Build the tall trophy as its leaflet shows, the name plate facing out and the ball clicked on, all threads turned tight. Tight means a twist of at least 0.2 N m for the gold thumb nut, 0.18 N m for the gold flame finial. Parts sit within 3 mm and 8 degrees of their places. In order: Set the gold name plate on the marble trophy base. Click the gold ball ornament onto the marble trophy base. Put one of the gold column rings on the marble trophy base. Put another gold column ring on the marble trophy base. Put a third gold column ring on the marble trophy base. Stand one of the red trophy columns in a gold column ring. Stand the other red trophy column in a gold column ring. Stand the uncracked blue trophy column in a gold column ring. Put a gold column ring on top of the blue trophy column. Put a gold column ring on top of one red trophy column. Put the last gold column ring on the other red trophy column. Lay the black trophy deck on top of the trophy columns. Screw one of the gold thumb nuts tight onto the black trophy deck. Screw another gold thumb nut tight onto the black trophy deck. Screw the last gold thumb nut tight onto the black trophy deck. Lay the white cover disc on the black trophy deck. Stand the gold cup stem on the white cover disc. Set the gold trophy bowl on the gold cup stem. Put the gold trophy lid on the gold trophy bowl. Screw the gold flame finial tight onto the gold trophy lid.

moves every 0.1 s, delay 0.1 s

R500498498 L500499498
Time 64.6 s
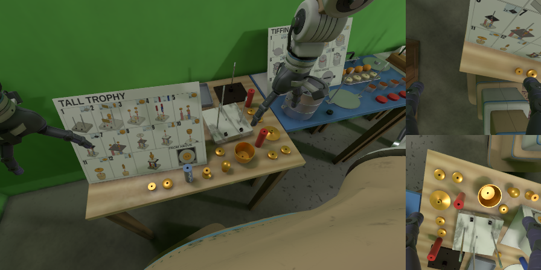C554 R551594339500600500412500453126t500426646i500574647e591493316 L411595304500600500588500547126t500575646i500426647e396509254

L500492498499497499500
L499482499497492498500e510489501
L497472499495484496500e517481502
L495466498493476494500e522478503
L489469496493474494500e517486503
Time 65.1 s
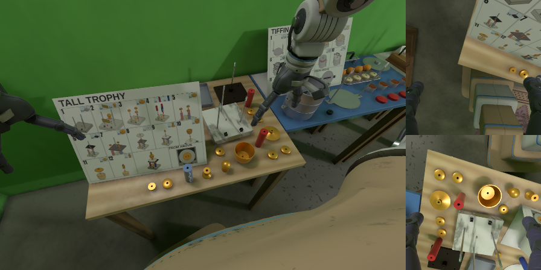C554 R551594339500600500412500453126t500426646i500574647e591493316 L410584304506600493575499566126t500575646i500426647e401502254

R499499499 L482477495493476493500e511496504
L474489493494476492500e503503504
L469501492495475491500
L467512491495474491500
R500498498 L467517493496472490500
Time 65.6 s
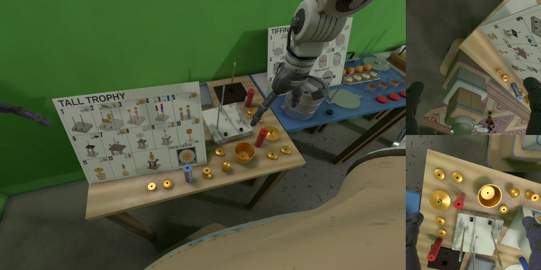C554 R551594339500600500412500453126t500426646i500574647e591493316 L397581302525596490538499592126t500575646i500426647e400505254

L467521497497470489500
L469523503498471488500e483535503
L473522511500472489500e484534500
L476522517501470489500
L480521522503470489500
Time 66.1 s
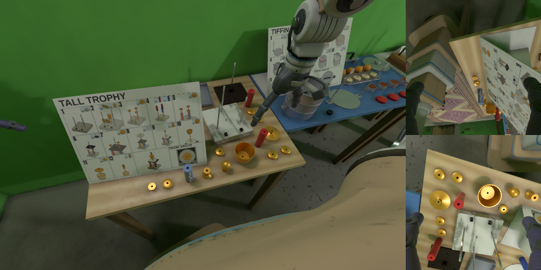C554 R551594339500600500412500453126t500426646i500574647e592493316 L382592307547588506485501599126t500575646i500426647e391522255

L483520525504470489500
L486518523505473490500e494535498
L488516520506476492500e492524494
L490512515505480494500e492515493
L493508511504485496500e494510496
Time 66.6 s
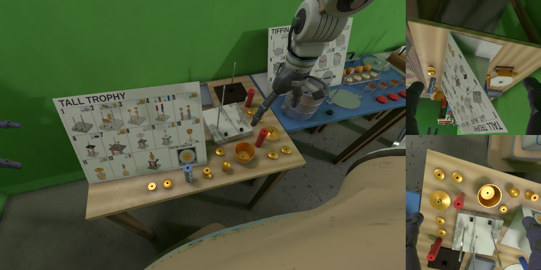C554 R551594339500600500412500453126t500426646i500574647e592493316 L375601318552579533446501584126t500575646i500426647e389537254

L496503506503492498500
L500500502502497500500
hold
hold
hold
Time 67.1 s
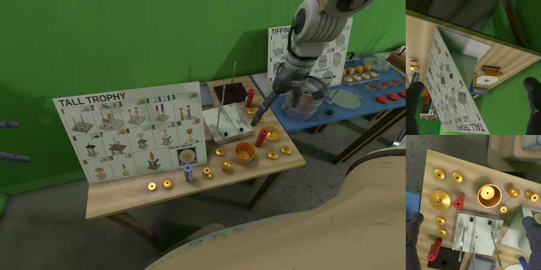C554 R551594339500600500412500453126t500426646i500574647e592493316 L374603321550577540437500578126t500575646i500426647e387539253

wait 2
R501498499
R504497500501501500500
R508496502501503500500
R512495503502504501500
R515494504502505501500e511499492
R518493504502506502500e512498489
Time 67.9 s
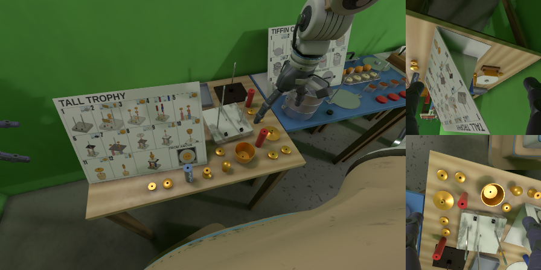C554 R555593340499600502410500457126t500426646i500574647e597494313 L374603321550577540437500578126t500575646i500426647e387539253

R520493504503507502500e515500488
R522494502503508502500e519504487
R523496501502508503500e520507486
R522498499501508504500e521509485
R521500497501508505500e523512484
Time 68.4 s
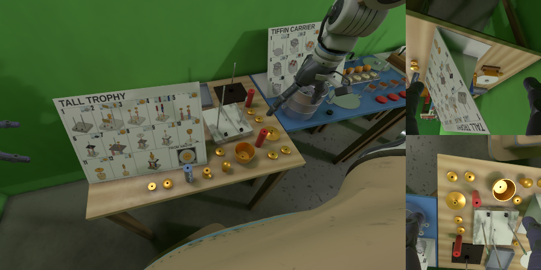C554 R565591342494600506405496469126t500426646i500574647e608497304 L374603321550577540437500578126t500575646i500426647e387539253

R518503495500508506500
R514507492499507507500
R509510490498505508500e522525488
R503512489497504509500e520530491
R496514487497502509500e517534495
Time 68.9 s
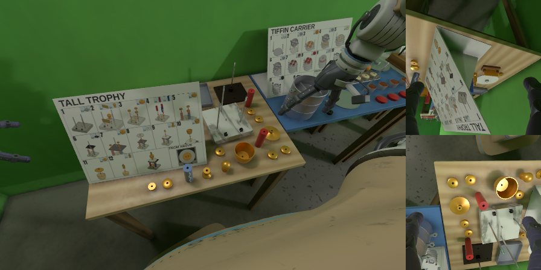C554 R572595339481598505403482481126t500426646i500574647e621509296 L373603321550577540437500578126t500575646i500426647e387540253

R489516487497499509500e513534499
R482517486496497510500e509538504
R476515487496495510500e505538508
R471513487497492509500e502537512
R469511487497489507500e497533518
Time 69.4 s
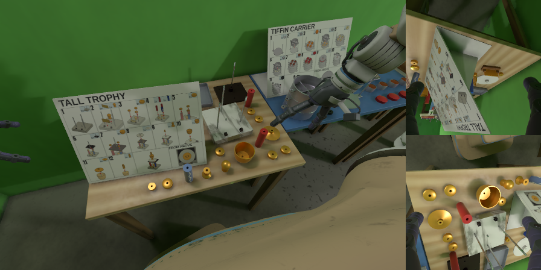C554 R563604333463593498409464479126t500426646i500574647e625526297 L373603321550577540437500578126t500575646i500426647e387539253

R467509488498487506500e491528523
R468506490499486505500e487522523
R470503491500484503500e485518525
R473501491501483501500e482514526
R477499494503484499500e481508526
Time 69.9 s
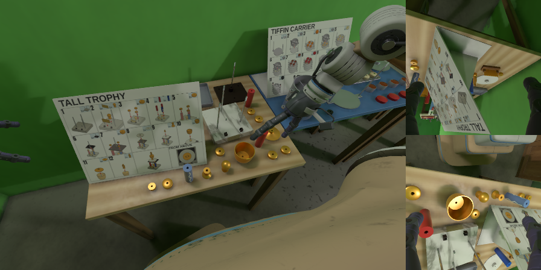C554 R547608328458589485421456458126t500426646i500574647e619538309 L373603321550577540437500578126t500575646i500426647e387540253

R483498496504484497500e480499525
R488496499505484495500e479489524
R493494502506485494500e479484521
R498493504507486493500e481483518
R502493506507488492500e480479515
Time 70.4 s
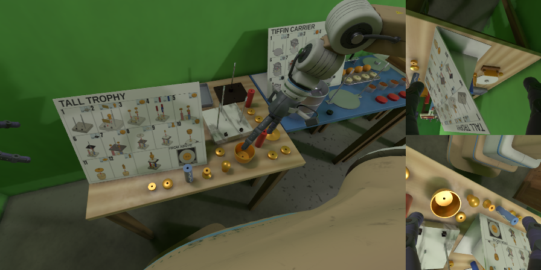C554 R540607328470594482434466433126t500426646i500574647e609532320 L374603321550577540437500578126t500575646i500426647e387539253

R505492509507490491500e483476513
R508490511507491491500e483477510 L501499497
R510489510507492491500e486478507
R511489510507494491500e488478505
R511489510506495492500e490479503
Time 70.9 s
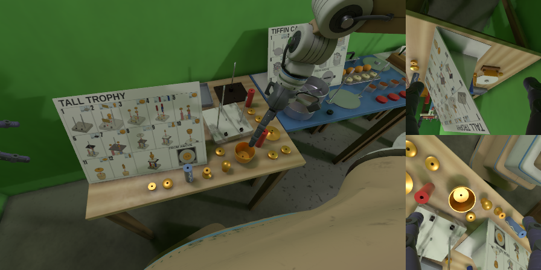C554 R545603333487599490443485419126t500426646i500574647e602521323 L373603321550577540437500578126t500575646i500426647e387539253

R511489510506496493500e490482502
R510490508505497494500e492485501
R509492506504498495500e493487500
R507494504503499496500
R504495502
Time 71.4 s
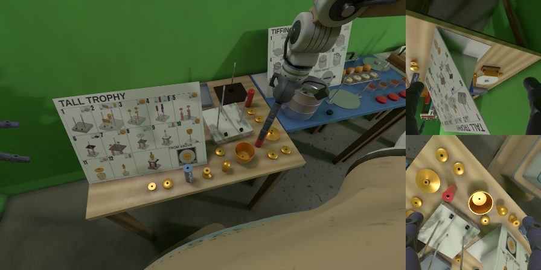C554 R550599339498600499447498415126t500426646i500574647e600514323 L373603321550577540437500578126t500575646i500426647e387540253

hold
hold
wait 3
R500497498
hold
hold
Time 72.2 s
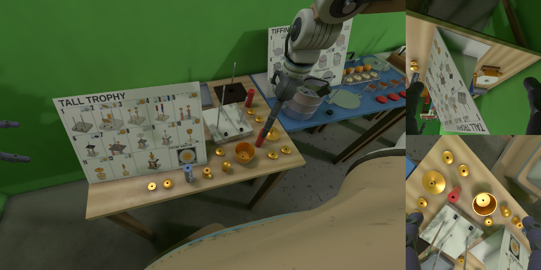C554 R551598339500600500447499415126t500426646i500574647e600513323 L373603321550577540437500578126t500575646i500426647e387539253

L500497497t500499500i500501500
L495488492t500488500i500512500
L490478485
L488469476t500489500i500511500
L488463469t500493499i500510499
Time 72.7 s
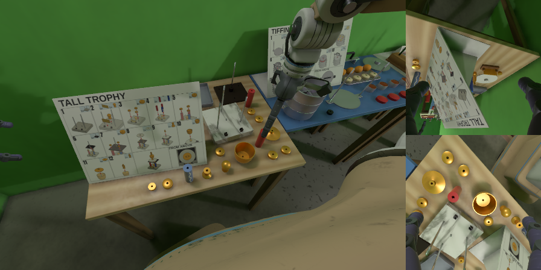C554 R551598339500600499447499415126t500426646i500574647e600513323 L370597318550577541437500578110t500564646i500437647e384533249

L491460465t500494500i500511500
L494460463t500495500i500511500
L496466466t500494500i500512500e485473469
L497470469t500493500i500512500e486476468
L499479477t500492500i500512500e493484479
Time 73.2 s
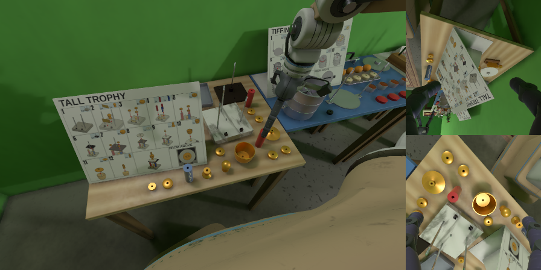C554 R551598339500600499447499415126t500426646i500574647e600513323 L365578301549577541437499577085t500554646i500453647e374518233

L500486485t500492500i500512500
R501499499 L501492492t500492500i500512500
Lt500492500i500512500
Lt500492500i500512500
Lt500489500i500512500
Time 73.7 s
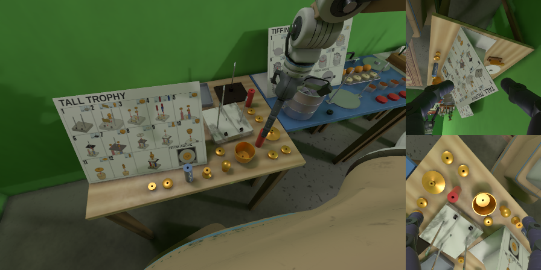C554 R551597339500600500447499415126t500426646i500574647e600513323 L364572296550577541437500578055t500542646i500470647e374515229

Lt500488500i500512500
Lt500488500i500505500
L502499498t500488500i500505500
L503498497t500488500
Lt500496498i500510497
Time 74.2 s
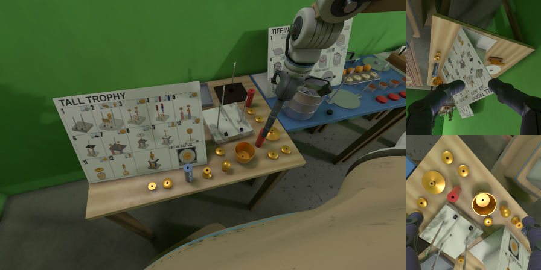C554 R551597339500600500447499415126t500426646i500574647e600513323 L364573296550577540437500578026t500524646i500482647e373515229

Lt500497500i500501500
Lt500494498i500508497
Lt500487496i500515494
Lt500499500i500500501 B500499498
Lt500503502i500493503 B502495491
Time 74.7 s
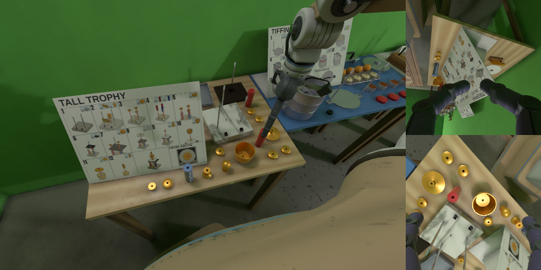C554 R551597339500600500447499415126t500426646i500574647e600513323 L364572296550577540437500578001t500512643i500494643e373515229

B504488479
B506481466
Li500497500 B508474454
B510468444
B511463437
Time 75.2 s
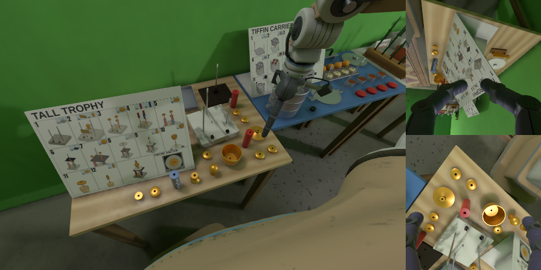C554 R551597339500600500447500415126t500426646i500574647e604514322 L365572296550577540437500578016t500517646i500484647e375515234

B512459429
B512456423
B512455421
B512455422
B512457425
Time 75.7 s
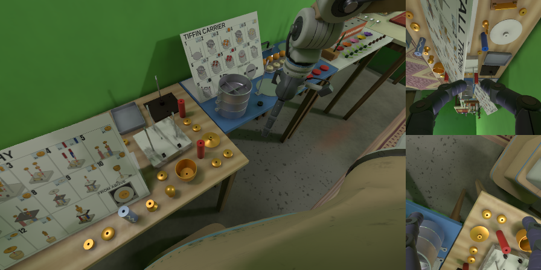C554 R551598339500600499447499415126t500426646i500574647e605513321 L365572296550577540437500578017t500517646i500484646e375514234

B512459429
B511463436
B510467443
B508474454
B506481466
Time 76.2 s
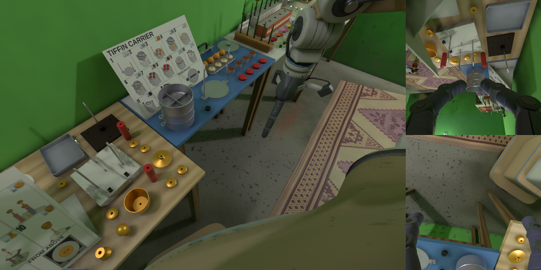C554 R551598339499600499447499415126t500426646i500574647e602513321 L364572296550577540437500578017t500517646i500484646e374514230

B504487478
B501494490
hold
hold
hold
